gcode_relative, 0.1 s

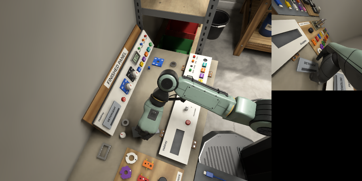R 600 -87 904, 34 -10 -93, 28 96 0, 37, tips 19 18 149, 20 95 150, 8 52 90, -13 48 80. Camera 562 160 1646, 10 -51 -85, -99 -2 -10

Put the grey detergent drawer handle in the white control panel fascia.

G91 G1 X-0.3 Y0.2 Z-0.3 A0.1 B-0.8 C6.0 S37.1
